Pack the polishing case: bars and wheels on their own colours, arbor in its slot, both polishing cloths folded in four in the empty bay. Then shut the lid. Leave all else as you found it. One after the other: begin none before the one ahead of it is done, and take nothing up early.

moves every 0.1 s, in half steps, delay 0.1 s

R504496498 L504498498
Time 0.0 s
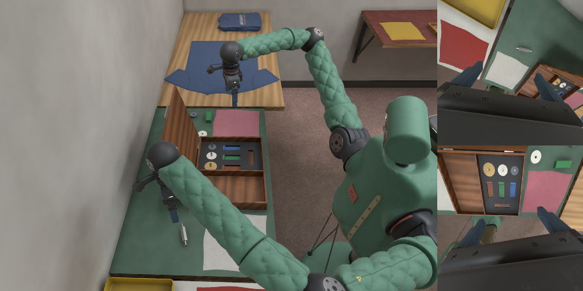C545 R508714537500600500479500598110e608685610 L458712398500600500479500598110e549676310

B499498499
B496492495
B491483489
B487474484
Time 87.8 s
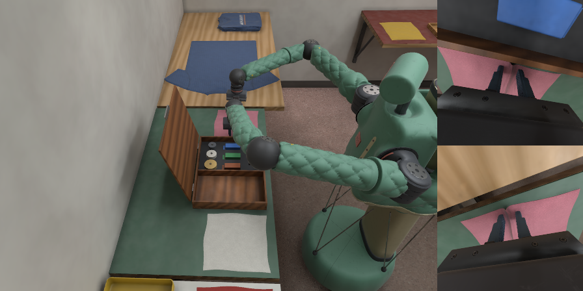C545 R517798617497599485599500485018e630739685 L512798565500599515400500505020e534700440

R502502499500496500493 L502504499500502500490
L501504497500504500490
R502502499500498500496 L501504497500504500497
R502502499500498500500 L501504497500504500500
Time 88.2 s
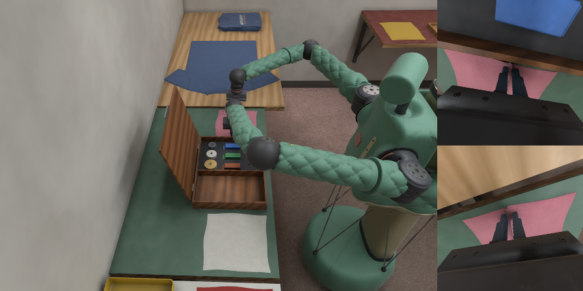C545 R517798617498599485599500487006e630739685 L512798565501599515400500507006e534700440

R502502499500496500495 L504504498500504500495
R502502499500496500500
L504504498500502500500
R502502499500498500500
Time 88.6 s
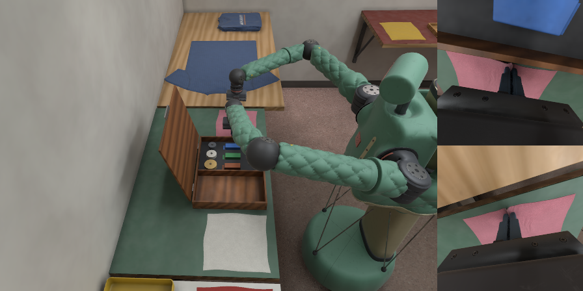C545 R517798617498599485599500489002e630739685 L512798565501599515400500509002e534701440

hold
hold
R488486499 L490486498
R476466501 L478468500
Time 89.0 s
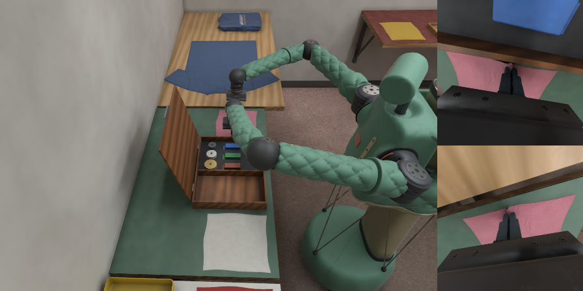C545 R517798617498599485599500490002e630739685 L512798565501599514400500509002e534701440

R458438501500498500500 L460440500
R449420501e447478480 L453422500501498502500e499502507
R440408502503498501500 L445406502e506484515
R443410502503498501500 L447412502500496500500e507482526
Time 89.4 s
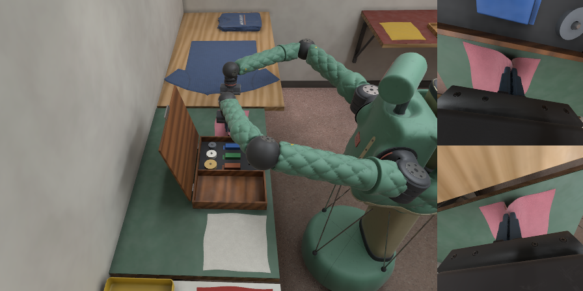C545 R508786618499599484600500491002e624736682 L503786566501599515400500509002e535699439

R447410502500496500500 L453408504e507482526
R463416503500496500500 L468418503500496500500e505488522
R515454499 L521454498e505486506
R572500496501496502500 L579500496501496502500e504490494
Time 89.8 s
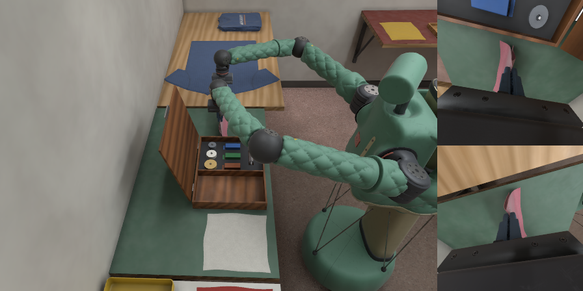C545 R498769619499599485600500493002e614730678 L495769567501599515400500506002e537693441

R604532496 L609532493e501496493
R603542494 L607542494500498500500e499502498
R589552494 L592554495e495514507
R579560496 L580560495e492520511
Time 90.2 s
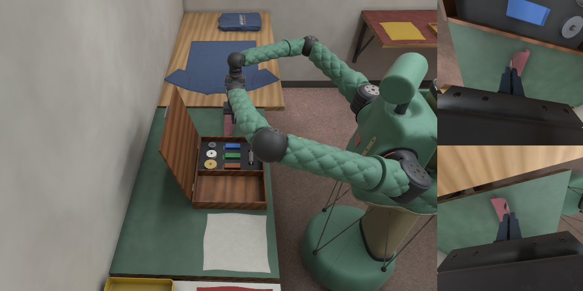C545 R518775618498599485600501495002e628732684 L515775566500599515400499505002e539688437

R571562495 L571562495e491524514
R563562495 L563560495e491526518
R552556496 L552558496e492526520
R539548498 L538548496e492524520
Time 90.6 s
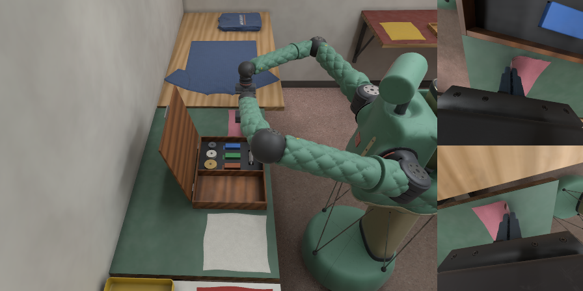C545 R531789617498599485600501495002e641736687 L529789565500599515400500505002e538690438

R528540497 L527540495e491526518
R521534496 L521534496e490528516
R511518499 L510518497e493520513
R506504499 Le496514509
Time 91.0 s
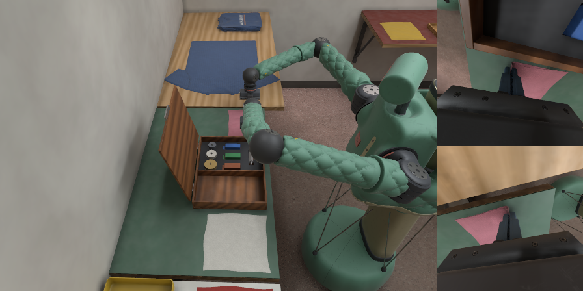C545 R536798617499599485600501495002e646738689 L534797565500599515400500505002e537693440

R502496499500498500500 L504498498
hold
hold
hold
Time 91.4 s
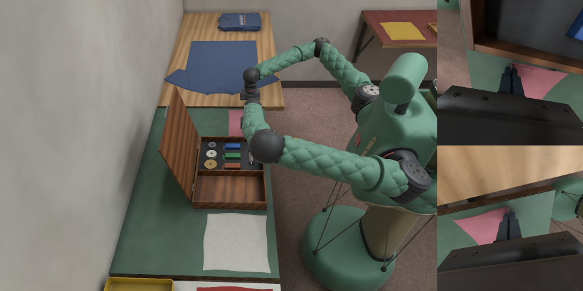C545 R537797617499599485600501496002e646738689 L534797565500599515400499505002e537693440

R502496499500500500510 L502498499500500500510
R502496499500500500518 L502496499500500500518
R502494499 L501494497
R503490496 L501490497
R504474494 L500474500
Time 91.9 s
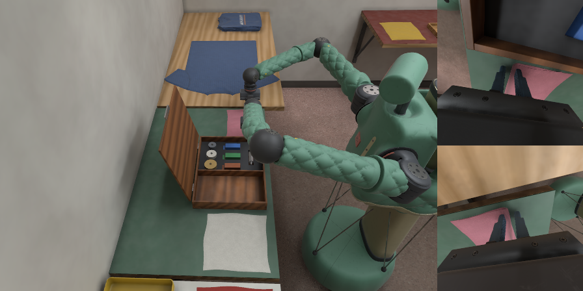C545 R537797617499599485600500496020e646738689 L534797565500599515400499505020e537693440

R504460491502498499505 L495458503502502499504
R509458486504484500500 L485456510504518498500
R514466479509466500507 L474466516506538499506
R516478474512452501500 L465480525506554499500
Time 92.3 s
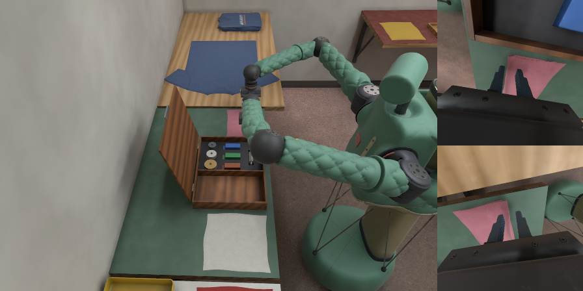C545 R538790615500599486600500503032e645737689 L532790567502599516401500513030e537692439

R517486471513446503507 L459490530508558498506e481566519
R518490468513442503500 L457494534507562496500
R519490468512442505507 L456492532507562496506
R514492466512442505500 L457492531507562496500
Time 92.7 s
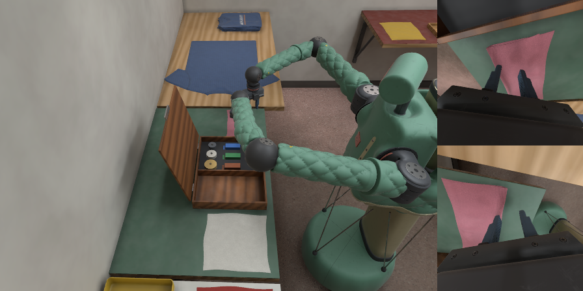C545 R541788609501600497589500545046e640736687 L522788574513598518418501557042e533706442

R508494467511442508504e473496491 L459492530507562496506
R501496466511442508500e471492492 L463494533506562495500
R495496469509442509500e475500495 L466496533506562495500
R488498468507442510500e470502491 L473500539504562494500
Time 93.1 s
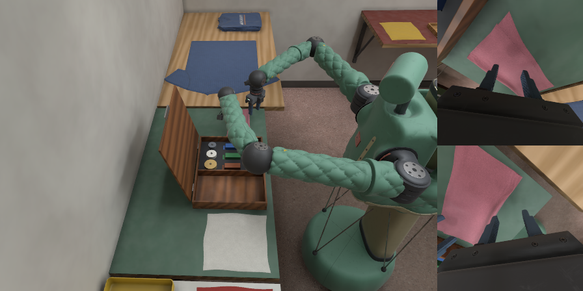C545 R542788603497600503567500574050e637735687 L515787580523596515445500584048e532715448

R482498469506442512500 L479500542504560494500
R476498472506444512500 L489500539502556495500
R474500471505444513500 L494502537502550495500
R474500471504448512500 L499500528501538497500
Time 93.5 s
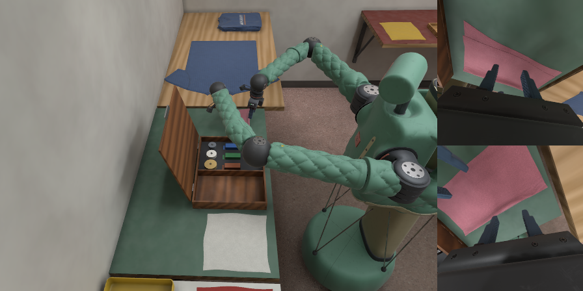C545 R536788597485599504527500596050e631736685 L510788590533594504488500599048e534725467

R475500473503454510500 L500502518501526497500
R483500480502466508500 L501498506
R488498486501478506500
R496496493499488503500 L502496499501500502500
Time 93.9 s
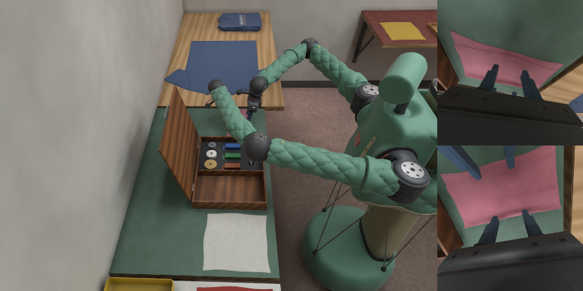C545 R532789593479598501503499600050e629736684 L510789592534594500499500600048e535726473

hold
R502498499
hold
hold
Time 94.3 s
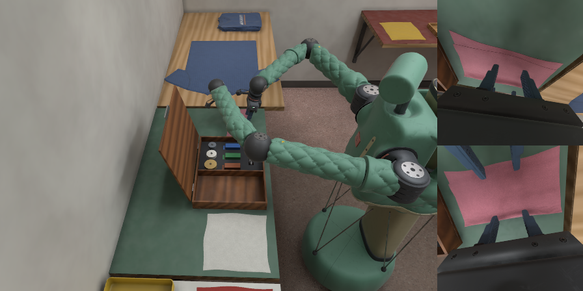C545 R532789593479598500499500600050e629736684 L510789593534594500499500600048e535726473

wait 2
R495512498499504503500 L494512496500494500500
R487528497499508503500 L487526496500490500500
R486534498500508500500 L487534496500488500500
R490528498500506500500 L490528498501492502500
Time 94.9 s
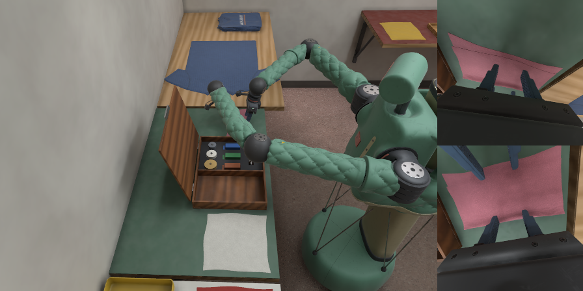C545 R530793593478598500503500600050e627738684 L508793592534594502495500600048e535729473

R497520499 L497522499501496502500
R502516499501502502492 L501516497501498502493
R501508497500500500500 L504508498500500500500
R501502497500498500490 L501502497500502500490
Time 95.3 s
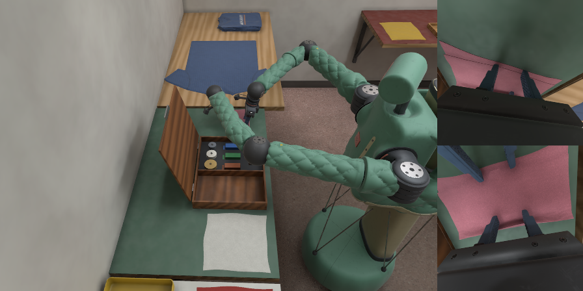C545 R529798593478598501505500600050e627739684 L507797592533594503492500600047e535731472

R499502498500496500490 L502502499500504500490
R500502500500496500490e495496498 L502502499500504500490
R502502499500498500490 L502502499500504500490e507506521
R502502499500498500490 L502502499503502501490
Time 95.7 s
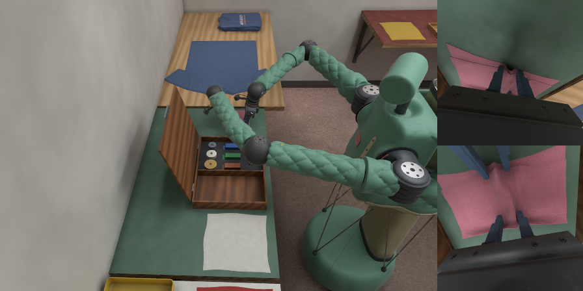C545 R529797593478598500503500600031e627739684 L507797592533594502494500600028e535731473

R501502497500496500490 L502502499503502501493
R501502497500496500490 L501502497500504500491
R501502497500496500492 L502502499500504500500
R502502499500498500494
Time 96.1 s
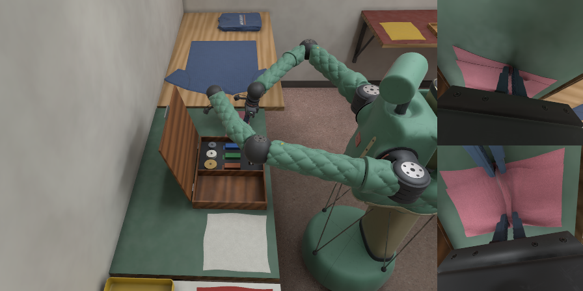C545 R529797593478597500501500600009e628738684 L507797592534594501496500600009e535730474

R504502498500498500495 L503502496501502502500
R503502496500496500500 L503502496500504500500
L501502497500502500495
hold
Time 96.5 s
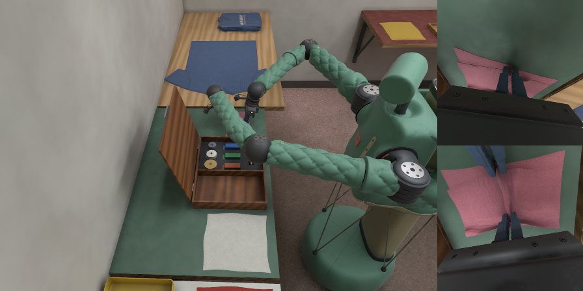C545 R529797593477597500499500600006e628738684 L507797592533594501498500600009e535730474

hold
R503482496 L502482495
R504460494 L503458492
R505428488 L505428488
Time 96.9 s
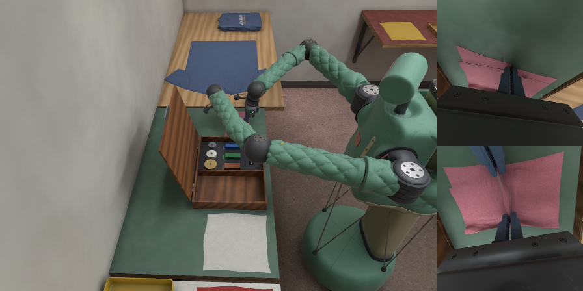C545 R529794593478597499498500600006e628737684 L507794592533594500498500600004e535728473

R506408486 L509408486
R506396486500498500500 L508396485
R506396481 L508396480500498500500
R506402463 L507402461
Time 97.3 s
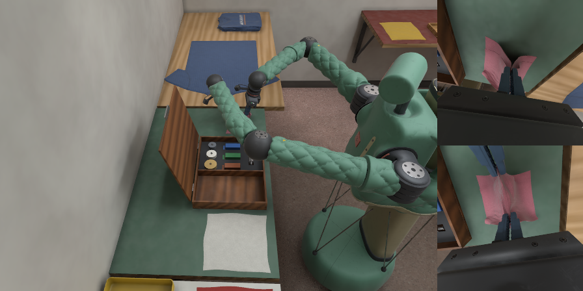C545 R530778590477597499498500600006e627734683 L508777590533594501498500600004e535721470

R506416441502498499500 L506416438e496460453
R506438411e427472468 L506438411502498499500e489472422
R508460393500498500500e416474460 L506460393e488482407
R508476384e411480454 L507478382499498498500e489494400
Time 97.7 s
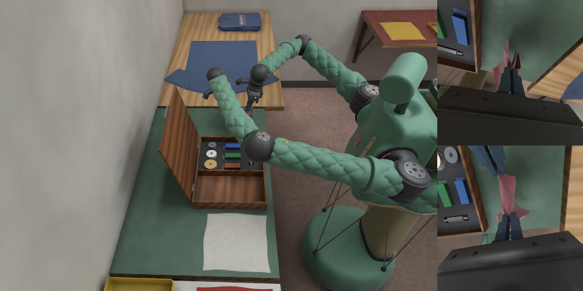C545 R531762574478597499497500600006e612726677 L509762573533595502496499600004e533710452

R509484383499498498500e407484447 L508482381499498498500e492498396
R508488384e404486439 L507488382e496504396
R503492384500498500500e405488434 L504494381e499508397
R501500385e407492429 L500504383e503512402
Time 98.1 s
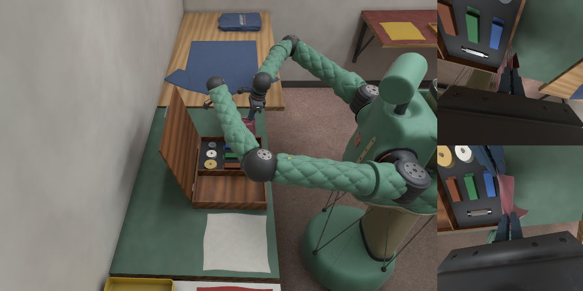C545 R532760550478598499496500600006e593721665 L510760549533594502495499600004e533708428

R499508384e407496424 L499512384e506516402
R498524386e412504421 L499524388e507524409
R498538391e416512420 L498538391e511532411
R499552397e423524420 L496554396e510542418
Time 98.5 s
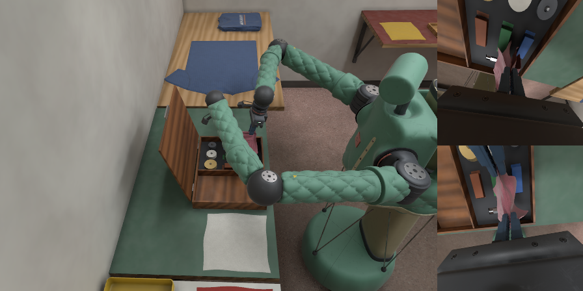C545 R531765527478598499495500600006e574720648 L509765526533594502495500600004e535711406

R498560404e429532424 L497560403e513542424
R499564406e433536422 L497564407e514542427
R499562406e436536420 L499562406e517544428
R501548405e441530416 L499548406e519536432
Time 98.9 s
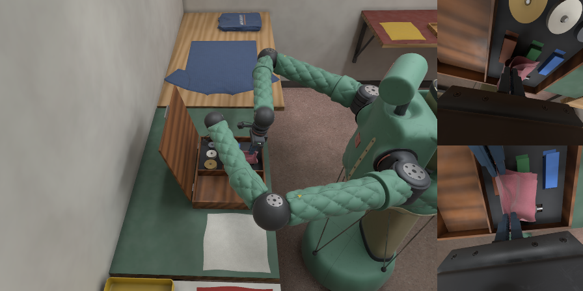C545 R530777510478598499495500600006e563724636 L508777509533594502495500600004e538716393

R499530406e445522416 L497532407e525524431
R500516408e450514411 L498518409
R497512411 L497512411
R498516418 L498514418
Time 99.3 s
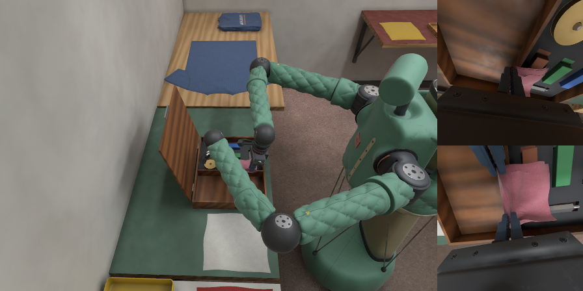C545 R529783489478598499495500600005e549727614 L507784487533594502495499600004e545720373

R499522428 L498522427
R499526433 L499526433
R500528435 L499528437
R500530435 L498530436e520520465
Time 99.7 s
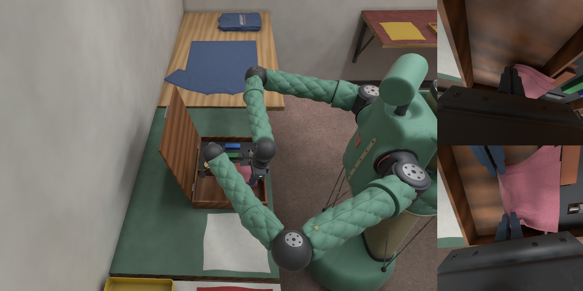C545 R528788476478598499495500600005e545729603 L506789474533594502495499600004e549723365

R501528436 L499530437e521514467
R500522448 L499522449e515514477
R501516463 L500514464
R502506481 L500506482
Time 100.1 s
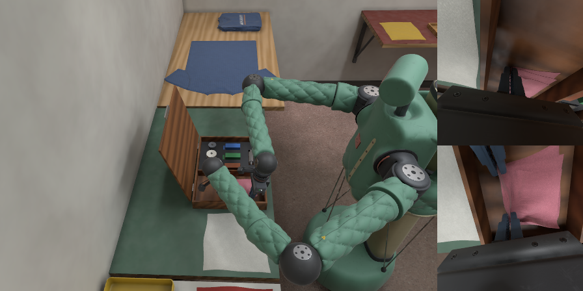C545 R528794463478598500495499600006e540733588 L506794462534594502495499600004e555726355

hold
L502502499
hold
R503498501500500500500 L501498502500500500500
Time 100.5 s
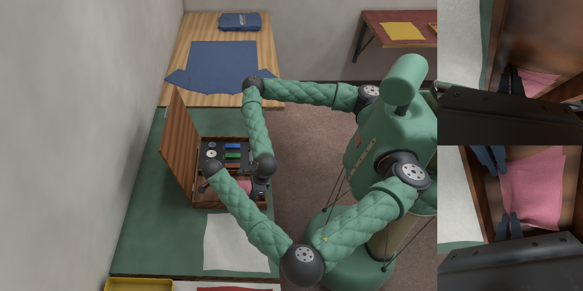C545 R528795462478597499495500600005e540734587 L506795461534594503495499600004e556727354

L501498502
hold
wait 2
R503498501500500500510 L503498501498500501510
R503498501497500499507 L502500499498500501508
